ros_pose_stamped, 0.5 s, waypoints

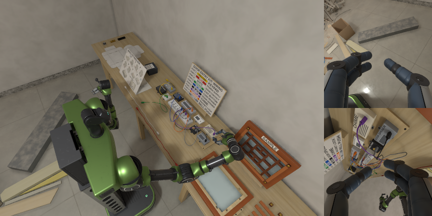R 743 -226 217, -2 69 -72, -78 -46 -42, 22, tips 0 -20 145, 12 19 147, -12 19 147. L 145 699 198, -61 47 -64, 76 57 -30, 22, tips 0 20 145, 12 -20 147, -12 -19 147. Base. Camera 69 -554 1360, 33 52 -79, 85 -53 0
right_pose: {position: {x: 0.7425, y: -0.2264, z: 0.2171}, orientation: {x: -0.838, y: 0.398, z: 0.172, w: 0.333}}
right_gripper: {position: 0.0217}
right_thumb: {thumb_x: 0.0000, thumb_y: -0.0199, thumb_z: 0.1453}
right_index: {index_x: 0.0115, index_y: 0.0187, index_z: 0.1466}
right_middle: {middle_x: -0.0115, middle_y: 0.0190, middle_z: 0.1465}
left_pose: {position: {x: 0.1450, y: 0.6988, z: 0.1979}, orientation: {x: -0.460, y: -0.780, z: -0.055, w: 0.421}}
left_gripper: {position: 0.0222}
left_thumb: {thumb_x: 0.0000, thumb_y: 0.0201, thumb_z: 0.1453}
left_index: {index_x: 0.0115, index_y: -0.0196, index_z: 0.1466}
left_middle: {middle_x: -0.0115, middle_y: -0.0189, middle_z: 0.1466}
base: {forward: 0.0000, left: 0.0000, turn_left: 0.000}

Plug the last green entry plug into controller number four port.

right_pose: {position: {x: 0.7425, y: -0.2266, z: 0.2171}, orientation: {x: -0.837, y: 0.398, z: 0.172, w: 0.333}}
right_gripper: {position: 0.0218}
right_thumb: {thumb_x: 0.0000, thumb_y: -0.0197, thumb_z: 0.1455}
right_index: {index_x: 0.0115, index_y: 0.0183, index_z: 0.1467}
right_middle: {middle_x: -0.0115, middle_y: 0.0191, middle_z: 0.1465}
left_pose: {position: {x: 0.3277, y: 0.6034, z: 0.1759}, orientation: {x: -0.461, y: -0.780, z: -0.054, w: 0.420}}
left_gripper: {position: 0.0221}
left_thumb: {thumb_x: 0.0000, thumb_y: 0.0195, thumb_z: 0.1454}
left_index: {index_x: 0.0115, index_y: -0.0201, index_z: 0.1470}
left_middle: {middle_x: -0.0115, middle_y: -0.0195, middle_z: 0.1467}
base: {forward: 0.0000, left: -0.0001, turn_left: 0.000}
